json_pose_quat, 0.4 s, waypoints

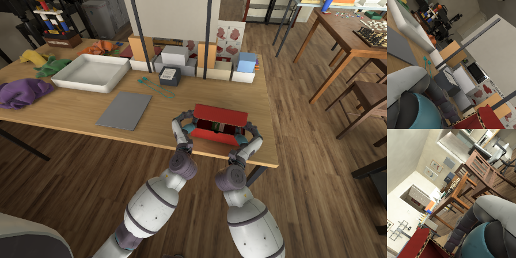R 644 -112 110, 94 32 -9, 32 -95 0, 6, tips 21 45 152, 30 73 155, 6 70 154. L 659 108 111, 90 -42 -8, -42 -91 0, 0, tips 21 -48 152, 31 -68 155, 6 -69 154. Base. Camera 191 15 630, 60 12 -79, 20 -98 0
{"right": {"position": [0.644, -0.112, 0.110], "rotation": [0.108, -0.727, -0.119, -0.667], "gripper": 0.006, "thumb": [0.021, 0.045, 0.152], "index": [0.030, 0.073, 0.155], "middle": [0.006, 0.070, 0.154]}, "left": {"position": [0.659, 0.108, 0.111], "rotation": [0.147, 0.718, -0.159, 0.662], "gripper": 0.000, "thumb": [0.021, -0.048, 0.152], "index": [0.031, -0.068, 0.155], "middle": [0.006, -0.069, 0.154]}, "base": [0.000, 0.000, 0.000]}

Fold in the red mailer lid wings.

{"right": {"position": [0.642, -0.112, 0.110], "rotation": [0.109, -0.728, -0.121, -0.666], "gripper": 0.013, "thumb": [0.021, 0.041, 0.153], "index": [0.029, 0.076, 0.154], "middle": [0.006, 0.076, 0.154]}, "left": {"position": [0.660, 0.106, 0.108], "rotation": [0.152, 0.720, -0.163, 0.657], "thumb": [0.022, -0.066, 0.146], "index": [0.029, -0.052, 0.148], "middle": [0.006, -0.062, 0.151]}}
